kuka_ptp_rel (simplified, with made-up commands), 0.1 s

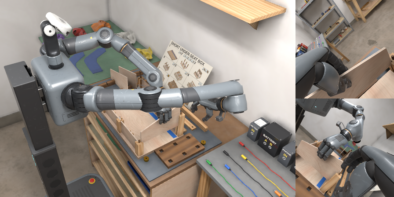R joints 87 70 -92 33 161 -115 -107, 545 -447 301, -5 31 -95, -17 93 31, 46, tips 17 16 123, 26 78 125, 6 78 125, -13 40 66. L joints 108 9 -108 67 -23 32 124, 434 -299 198, 1 -6 -100, 13 99 -5, 0, tips 17 -37 123, 24 -54 125, 6 -52 124, -13 -50 121. Torso joints 709. Base. Camera -204 -1165 1196, 42 66 -62, 84 -54 1

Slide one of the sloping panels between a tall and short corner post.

R: GRIP(45.7)
L: PTP_REL {A1 -1.00, A2 -0.58, A3 -0.30, A4 -0.61, A5 -0.12, A6 -0.39, A7 -0.60}
L: GRIP(0.1)
